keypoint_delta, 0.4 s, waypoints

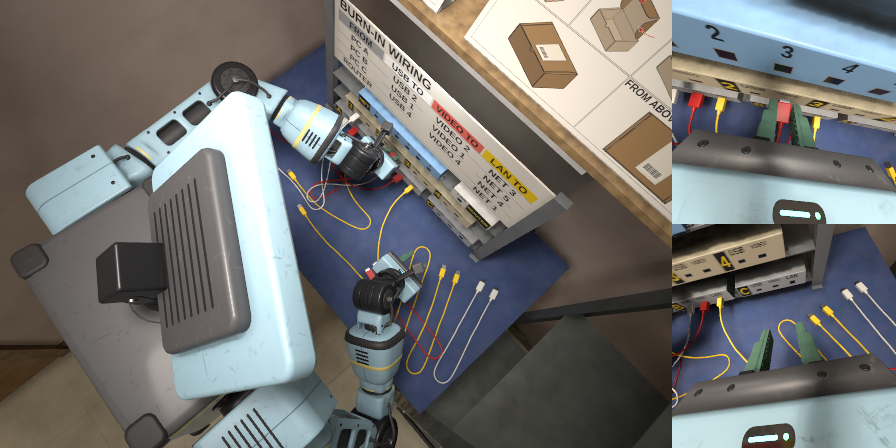R 205 1021 199, 58 65 49, 66 -2 -75, 33. L 155 1026 494, 50 76 42, 64 0 -76, 19. Base. Camera 1166, 0 96 28, 100 0 0

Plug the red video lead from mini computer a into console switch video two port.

R501500501 L511501510495500509507500494 B500500500
